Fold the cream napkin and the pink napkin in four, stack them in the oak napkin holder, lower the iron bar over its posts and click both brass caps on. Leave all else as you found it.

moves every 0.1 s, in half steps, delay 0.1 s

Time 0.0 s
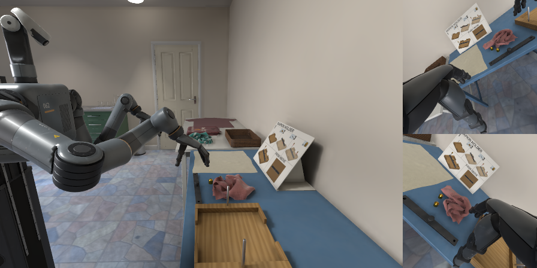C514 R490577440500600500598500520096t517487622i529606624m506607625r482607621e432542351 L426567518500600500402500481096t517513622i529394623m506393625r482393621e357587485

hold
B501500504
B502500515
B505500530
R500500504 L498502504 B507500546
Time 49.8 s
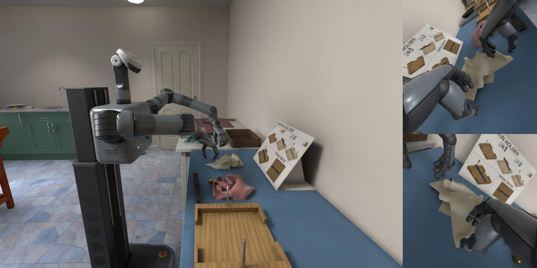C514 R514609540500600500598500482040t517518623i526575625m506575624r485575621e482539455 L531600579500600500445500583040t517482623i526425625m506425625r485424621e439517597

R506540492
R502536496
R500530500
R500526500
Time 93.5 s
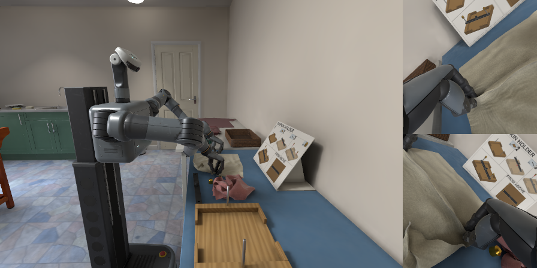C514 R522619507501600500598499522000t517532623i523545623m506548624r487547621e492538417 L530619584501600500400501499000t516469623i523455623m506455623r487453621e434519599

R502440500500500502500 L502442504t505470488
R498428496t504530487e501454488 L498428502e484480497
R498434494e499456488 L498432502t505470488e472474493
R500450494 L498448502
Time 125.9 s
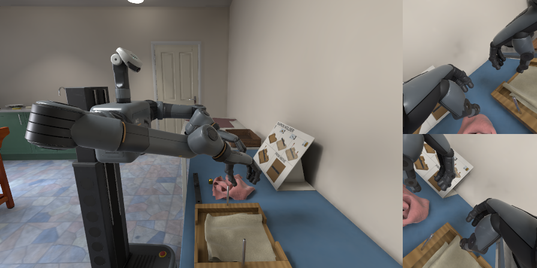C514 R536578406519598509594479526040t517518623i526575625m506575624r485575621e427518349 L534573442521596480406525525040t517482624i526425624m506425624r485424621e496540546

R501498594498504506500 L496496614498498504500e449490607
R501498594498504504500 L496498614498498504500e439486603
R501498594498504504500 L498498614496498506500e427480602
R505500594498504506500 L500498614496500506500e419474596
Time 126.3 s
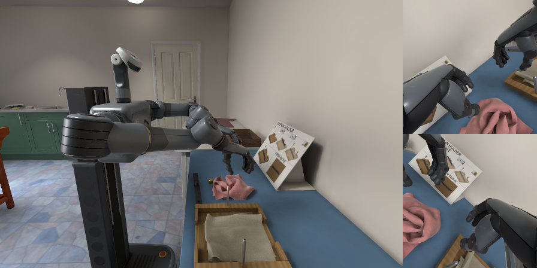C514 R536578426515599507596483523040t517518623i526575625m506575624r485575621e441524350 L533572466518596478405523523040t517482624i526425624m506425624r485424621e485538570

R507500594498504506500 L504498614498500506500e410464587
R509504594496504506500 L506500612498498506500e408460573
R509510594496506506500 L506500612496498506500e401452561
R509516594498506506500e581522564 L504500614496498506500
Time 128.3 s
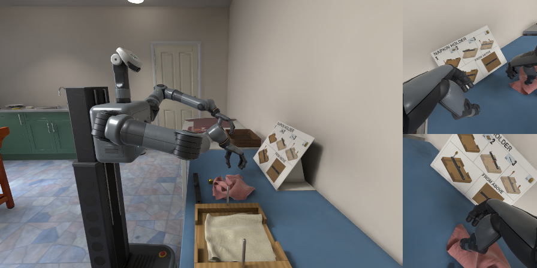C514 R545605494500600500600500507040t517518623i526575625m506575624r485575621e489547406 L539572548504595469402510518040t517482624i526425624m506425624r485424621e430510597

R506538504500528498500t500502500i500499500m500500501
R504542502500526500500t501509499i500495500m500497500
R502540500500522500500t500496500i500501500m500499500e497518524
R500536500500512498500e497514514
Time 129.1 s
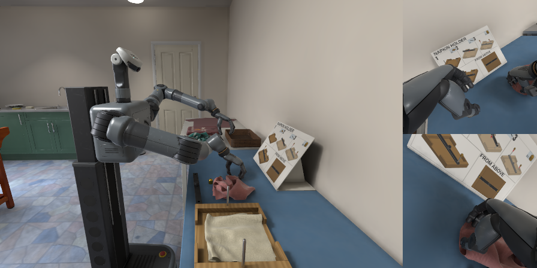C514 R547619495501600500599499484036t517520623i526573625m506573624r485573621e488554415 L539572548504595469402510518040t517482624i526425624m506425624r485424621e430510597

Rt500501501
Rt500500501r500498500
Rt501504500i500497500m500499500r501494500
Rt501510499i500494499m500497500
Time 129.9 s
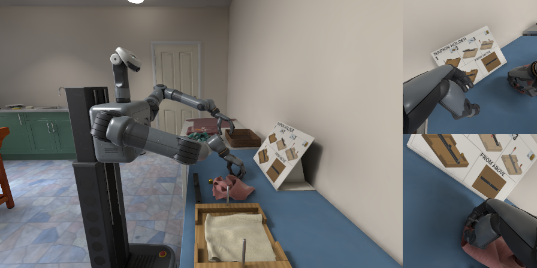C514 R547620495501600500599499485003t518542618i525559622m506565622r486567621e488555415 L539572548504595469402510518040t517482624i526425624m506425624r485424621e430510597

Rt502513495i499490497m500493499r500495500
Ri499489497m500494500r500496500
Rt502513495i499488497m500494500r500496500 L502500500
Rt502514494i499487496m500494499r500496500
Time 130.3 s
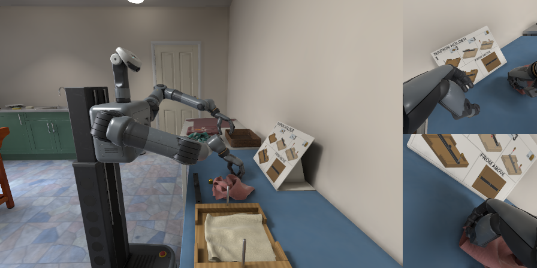C514 R547620495502600500599498485000t518545618i525558622m506559622r486561621e488555415 L539572548504595469402511518040t517482624i526425624m506425624r485424621e430510597

Rt503515493i499486495m500494499r500496500
Rt503516493i499486495m500494499r500496500
Ri499486495r500497500
Rt503517492i499485494m500494498r500497500
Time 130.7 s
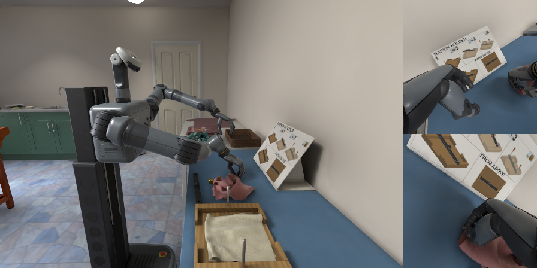C514 R547619495502600500599498484000t517546619i524557623m506557622r487557621e488555415 L539571548504595469402511518040t517482624i526425624m506425624r485424621e430510597

Rt503518492m500494498
Rr500498500
Ri499484494m500493498
Rt504518491
R498504500r500499500
R498482500500500504500t504519490i499483493m500492497r500498500
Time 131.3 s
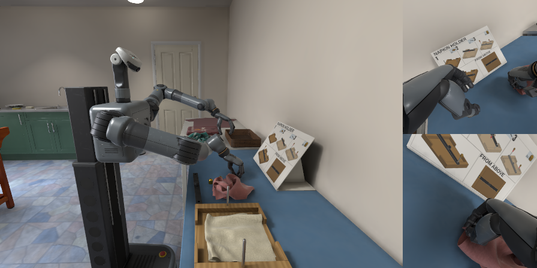C514 R547619495502600500599498485000t517546620i524556624m506556623r487553621e488555415 L539571548504595469402511518040t517482624i526425624m506425624r485424621e430510597

R498454500t504520490
R500430500500500502500e507466488
R500424498r500499500e510462491
R498432500m500492497e508466496
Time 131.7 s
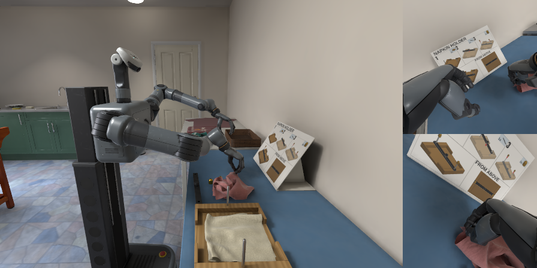C514 R547609495500600500599500485000t517545620i524556624m506555623r487551621e489551413 L539572548504595469402510518040t517482624i526425624m506425624r485424621e430510597

R500450500i499483493
R500476500t504521490
R500492500
Rt504522489i499482492m500492496r500499500
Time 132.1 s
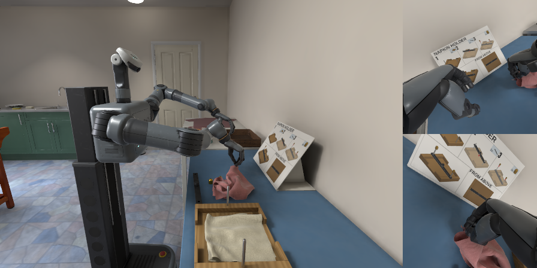C514 R546600495500600500599500484000t516545620i524556624m506555624r487551621e490546412 L539572548504595469402510518040t517482624i526425624m506425624r485424621e430510597

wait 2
Rr500499500
Lt500501500
R506484492500500496500 L500498498t500502500i500498500m500498500r500498500
R515456477500498492500 L502492494498500500500
R524428463499496488500 L501488490496500500500
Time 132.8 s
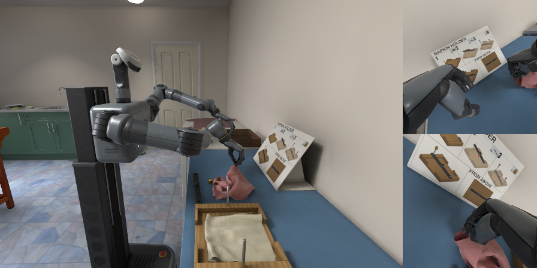C514 R547599494501600500599499485000t516546620i524556624m506555624r487549621e490546412 L539572548504595469402510518041t517482624i526425624m506424624r485424621e430510597

R528412457499496484500e498460456 L503486486496500502500
R528404455497496482500e496452456 L503484484496500502500
R526398457497496482500e494450458 L505482484496502500500
R522396459497496482500 L505482484494502500500
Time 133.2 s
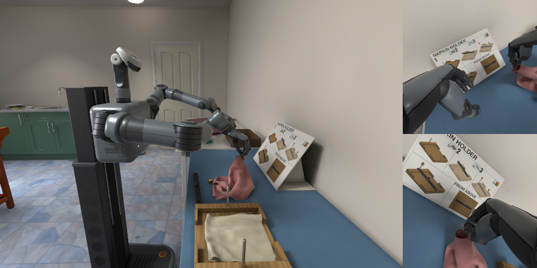C514 R553581486512599499598488487000t516546621i524555624m506555624r487549621e490538403 L540569545503594466402510518044t517483624i526423624m506423624r485423621e431510597

R518394461497494480500 L505482482494500500500
R518392463499494478500 L505482480492500502500
R516394465499496480500e486458467 L505482478492502502500
R514394465499496480500e484454469 L507482480490502501500
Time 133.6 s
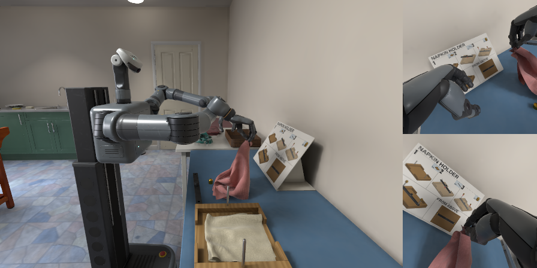C514 R558559477526596498596474492000t516545621i524555624m506555624r487549621e488529395 L541565541502592462402510518044t517483624i526423624m506423624r485423621e432512597

R512392469499496478500 L507482480490500501500
R511392471497496478500 L507482476490500503500
R509390476497496480500 L507482474492500502500
R509390480499496480500e485462487 L507484472492500500500
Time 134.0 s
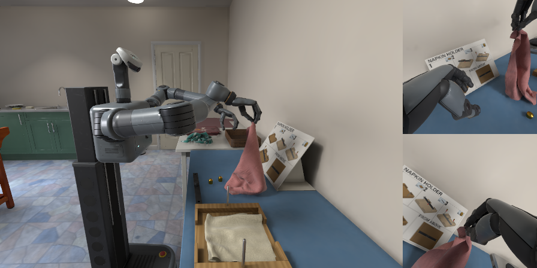C514 R561535470541591498591459495000t516545621i524555624m506554624r487549621e484520389 L542561536501590456402510518044t517483624i526423624m506423624r485423621e435512597

R507388484501496480500e485460489 L506486470490502501500
R505388486501496480500t505523488e488464495 L506486468490502503500
R505390488499496480500e488466497 L508486464492500502500
R505390488499496480500e488466501 L508486462492500500500
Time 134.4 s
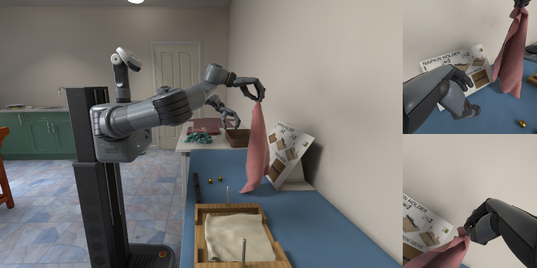C514 R563511467554584499584446498000t516545621i524555624m506554624r487549621e481512387 L543558529499586450402510518044t517483624i526423624m506423624r485423621e438513597

R503388490501496480500e490466505 L508488460490502501500
R502400494501496482500m500491496e492472506 L506490462492502500500
R500422496499498486500e494478508 L504492470494500500500
R500454498500500492500e496486506 L503496480496500500500
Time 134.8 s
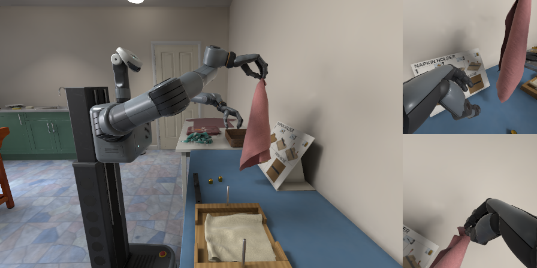C514 R564488465565576501576435501000t516545621i524554624m506554624r487549621e479505388 L545555521498583445402510519044t517483624i526423624m506423624r485423621e443515596

R500478500i499483492 L502498492
hold
hold
R500502500500498498500
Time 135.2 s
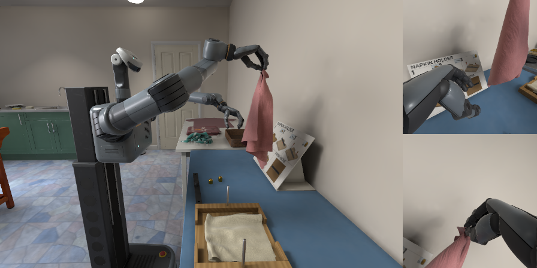C514 R565482464568574500574432501000t516545621i524554624m506554624r487549621e479503389 L546554518498582443402510519044t517483624i526423624m506423624r485423621e444515596

hold
hold
hold
hold
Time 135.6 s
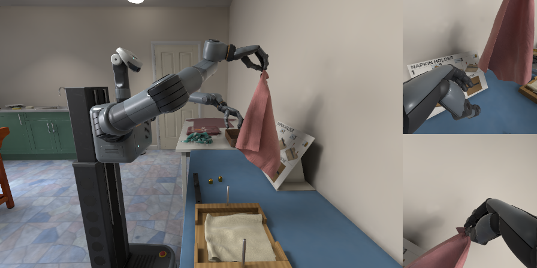C514 R565482464568573501573432502000t516545621i524554624m506554624r487549621e479504389 L546554518498582443402510519044t517483624i526423624m506423624r485423621e444515596

R498498500
hold
hold
hold
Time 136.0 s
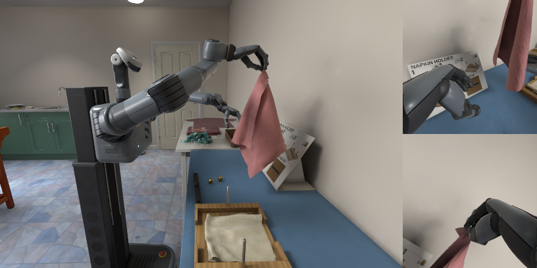C514 R565482464568573501573432502000t516545621i524554624m506554624r487549621e479504389 L546554518498582443402510519044t517483624i526423624m506423624r485423621e444515596

R500500500
hold
hold
hold
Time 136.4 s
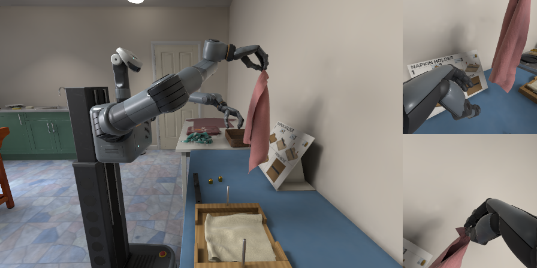C514 R565482464568573501573432502000t516545621i524554624m506554624r487549621e479504389 L546554518498582443402510519044t517483624i526423624m506423624r485423621e444515596

hold
hold
hold
hold
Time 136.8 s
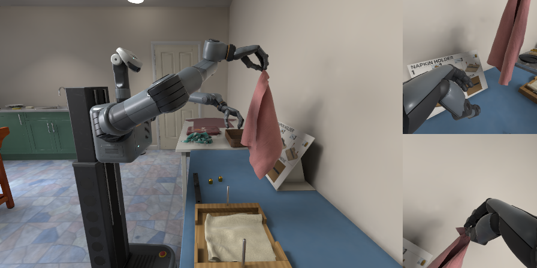C514 R565482464568573501573432502000t516545621i524554624m506554624r487549621e479504389 L546554518498582443402510519044t517483624i526423624m506423624r485423621e444515596

hold
hold
hold
hold
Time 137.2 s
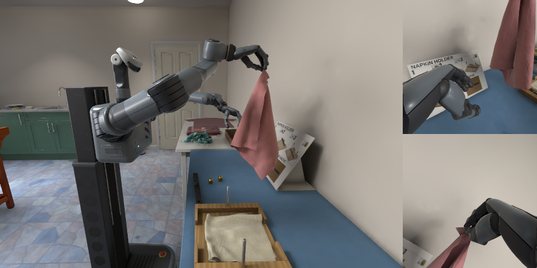C514 R565482464568573501573432502000t516545621i524554624m506554624r487549621e479504389 L546554518498582443402510519044t517483624i526423624m506423624r485423621e444515596

hold
hold
hold
hold
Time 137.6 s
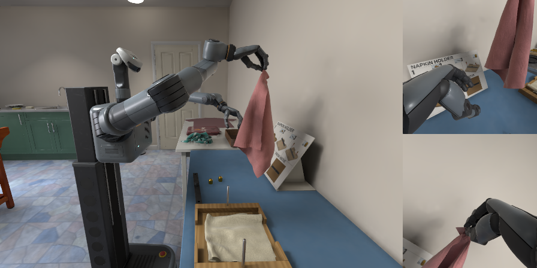C514 R565482464568573501573432502000t516545621i524554624m506554624r487549621e479504389 L546554518498582443402510519044t517483624i526423624m506423624r485423621e444515596

hold
hold
hold
hold
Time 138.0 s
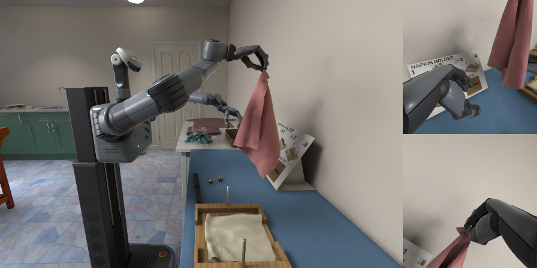C514 R565482464568573501573432502000t516545621i524554624m506554624r487549621e479504389 L546554518498582443402510519044t517483624i526423624m506423624r485423621e444515596

hold
hold
hold
hold
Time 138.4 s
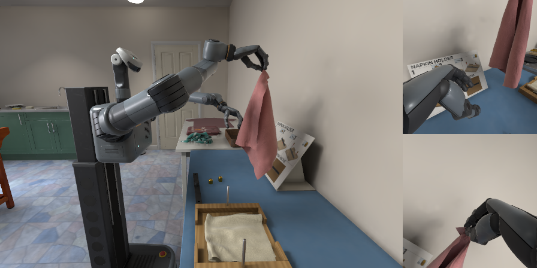C514 R565482464568573501573432502000t516545621i524554624m506554624r487549621e479504389 L546554518498582443402510519044t517483624i526423624m506423624r485423621e444515596

hold
hold
hold
hold
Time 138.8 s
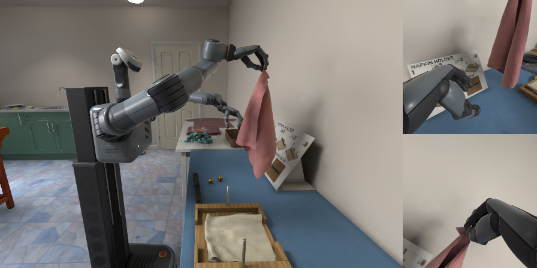C514 R565482464568573501573432502000t516545621i524554624m506554624r487549621e479504389 L546554518498582443402510519044t517483624i526423624m506423624r485423621e444515596

hold
hold
hold
hold
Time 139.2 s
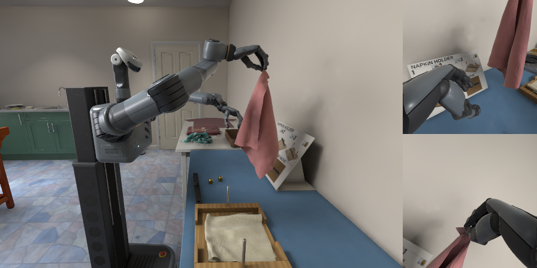C514 R565482464568573501573432502000t516545621i524554624m506554624r487549621e479504389 L546554518498582443402510519044t517483624i526423624m506423624r485423621e444515596

hold
hold
hold
hold
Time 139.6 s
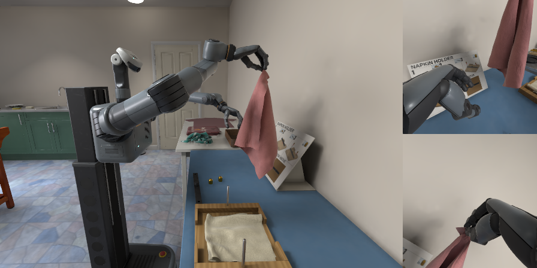C514 R565482464568573501573432502000t516545621i524554624m506554624r487549621e479504389 L546554518498582443402510519044t517483624i526423624m506423624r485423621e444515596

hold
hold
hold
hold
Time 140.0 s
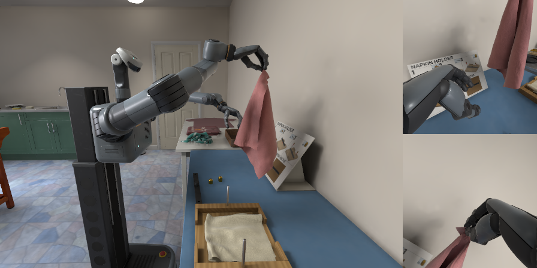C514 R565482464568573501573432502000t516545621i524554624m506554624r487549621e479504389 L546554518498582443402510519044t517483624i526423624m506423624r485423621e444515596

hold
hold
hold
hold
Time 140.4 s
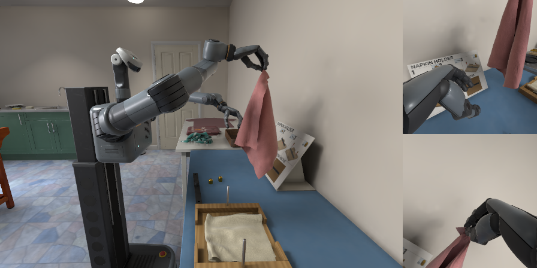C514 R565482464568573501573432502000t516545621i524554624m506554624r487549621e479504389 L546554518498582443402510519044t517483624i526423624m506423624r485423621e444515596

hold
hold
hold
hold
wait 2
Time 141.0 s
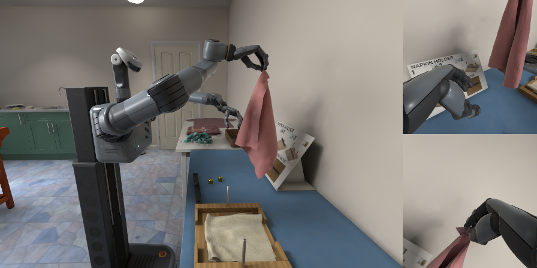C514 R565482464568573501573432502000t516545621i524554624m506554624r487549621e479504389 L546554518498582443402510519044t517483624i526423624m506423624r485423621e444515596

hold
hold
hold
hold
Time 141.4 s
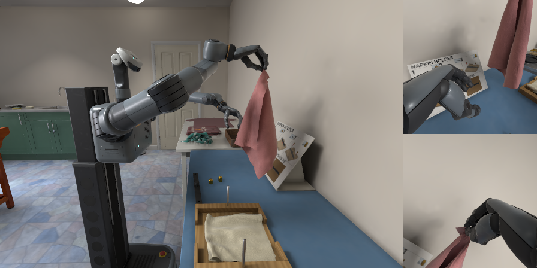C514 R565482464568573501573432502000t516545621i524554624m506554624r487549621e479504389 L546554518498582443402510519044t517483624i526423624m506423624r485423621e444515596

hold
L523492487496504504500t500504500i500496500m500496500r500496500
L551482471494510506500t500508500i501492500m500492500r499492500
L572478456492516508500e596526467
L581478446490520509500
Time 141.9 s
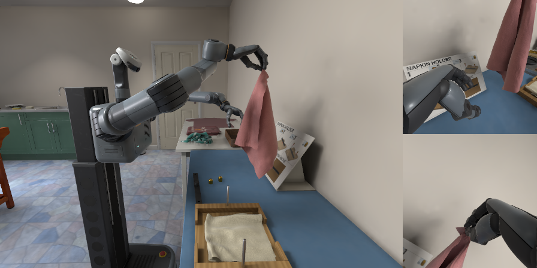C514 R564481465568573501573432502000t516545621i524554624m506554624r487549621e479504389 L550552516494581442403508522051t517487624i527420624m506419624r484419621e451518594

L579480436490520509500
L571486432492518508500
L563492433492516506500
L557498435494512506500
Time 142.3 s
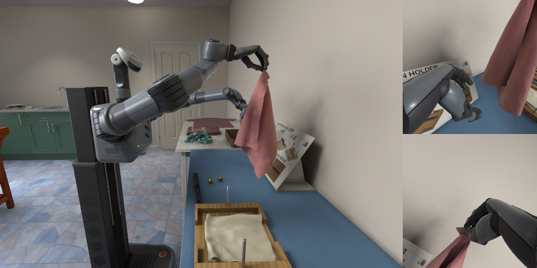C514 R565482464568573501573432501000t516545621i524554624m506554624r487549621e479504389 L566548502479576438407503536059t517491624i527415624m506415624r484415621e474525582

L551498435494510504500
L547498433494510504500
L541500434494510504500
L531502436494508504500
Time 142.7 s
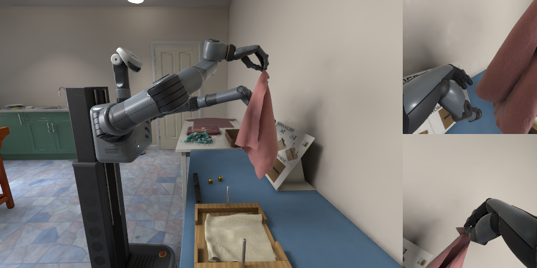C514 R565482464568573501573432501000t516545621i524554624m506554624r487549621e479504389 L577548488470572437410501545059t517491624i527415624m506415624r484415621e488528565

L513510447496504502500e522498453
L498520460
L488526471500500500500
L483530477
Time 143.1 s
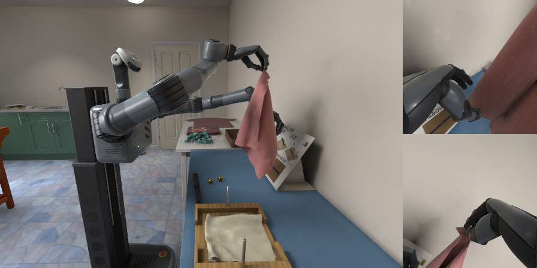C514 R565482464568573501573432501000t516545621i524554624m506554624r487549621e479504389 L580549477465569437413500549059t517491624i527415624m506415624r484415621e494529553

L481532479
L483530483
L489518491
L494506496
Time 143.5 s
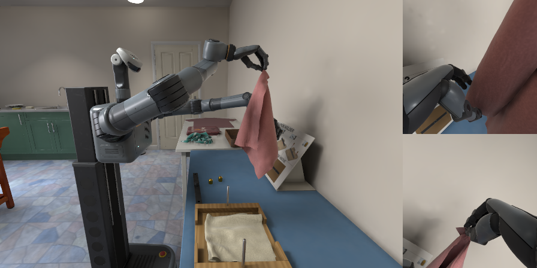C514 R565482464568573501573432502000t516545621i524554624m506554624r487549621e479504389 L577557472465570437413500549059t517491624i527415624m506415624r484415621e493532555

hold
hold
hold
Lt500494500i500505500m500504500r500504500
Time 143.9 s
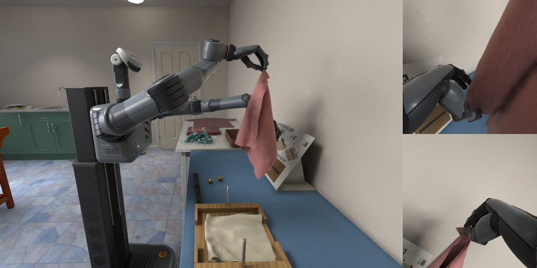C514 R565482464568573501573432502000t516545621i524554624m506554624r487549621e479504389 L576557471465569437413500548059t517491624i527415624m506415624r484415621e493532556

Lt500493500m500505500r500505500
Li499505500
L500500500t500496500i500505500m500505500r500505500
Lt500497500i500505500m500505500r500505500
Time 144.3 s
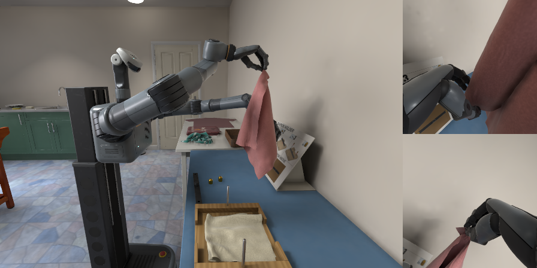C514 R565482464568573501573432502000t516545621i524554624m506554624r487549621e479504389 L576557471465569437413500548049t517485624i527420624m506419624r484419621e493532556

Lt500497500i500505500m500505500r500505500
Lt500496500i500505500m500505500r500505500
Lt500496500i500504500m500505500r500505500
Lt500496500i500504500m500505500r500505500
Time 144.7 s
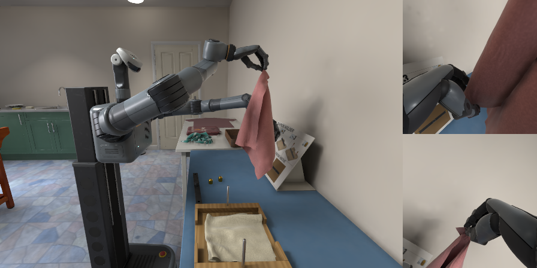C514 R565482464568573501573432502000t516545621i524554624m506554624r487549621e479504389 L576557471465569437413500549040t517482624i526426624m506425624r485425621e493532556

Lt500496500i500504500m500505500r500505500
Lt500496500i500504500m500505500r500505500
Lt500495500i500504500m500505500r500505500
Lt500495500i500504500m500505500r500505500
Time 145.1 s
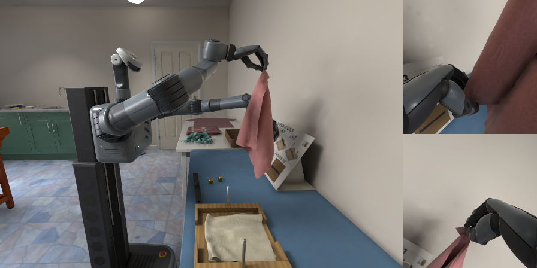C514 R565482464568573501573432502000t516545621i524554624m506554624r487549621e479504389 L576557471465569437413500549030t517477624i526431624m506431624r485431621e493532556

Lt500495500i500504500m500505500r500505500
Lt500495500i500504500m500505500r500505500
Lt500495500i500504500m500505500r500505500
Lt500495500i500504500m500505500r500505500
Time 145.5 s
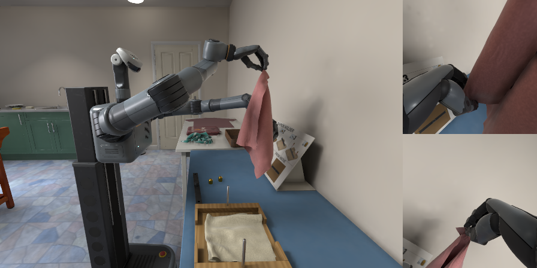C514 R565482464568573501573432502000t516545621i524554624m506554624r487549621e479504389 L576557471465569437413500549018t517471624i525435624m506437624r486437621e493532556

Lt500495500i500504500m500505500r500505500
Lt500495500i500504500m500505500r500505500
Lt500495500i500505500m500505500r500505500
Lt500494500i500505500m500505500r500505500
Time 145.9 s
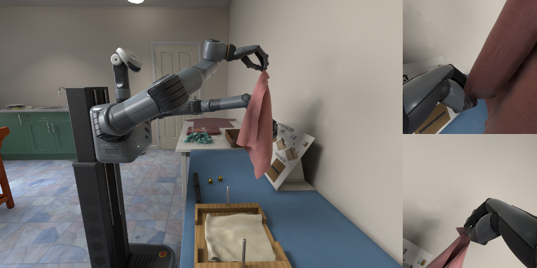C514 R565482464568573501573432502000t516545621i524554624m506554624r487549621e479504389 L576557471465569437413500549007t517466624i525440625m506443625r487443621e493532556

Lt499494500i500505500m500505500r500505500
Lt499494500i500505500m500505500r500506500
Lt500494500i499505500m500505500
Lt500492499i499506499
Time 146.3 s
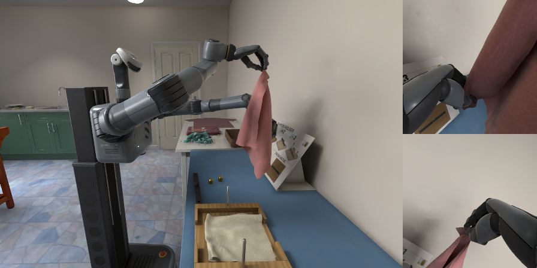C514 R565482464568573501573432502000t516545621i524554624m506554624r487549621e479504389 L576557471465569437413500549000t517461625i524445625m506448625r487449621e493532556

Lm500504498
Lt502478493i499511496m500508496r500501500
Lt504467486i499518493m500512494
Lt505461481i498522490m500514492
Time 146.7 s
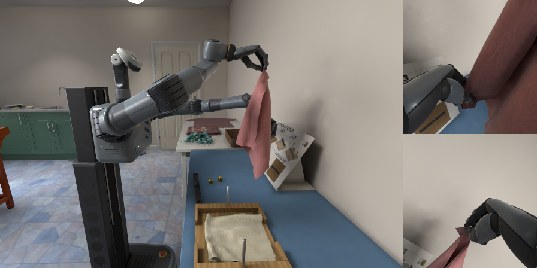C514 R565482464568573501573432502000t516545621i524554624m506554624r487549621e479504389 L576557471465569437413500549000t516461625i524446626m506448626r487452621e493532556

hold
hold
hold
hold
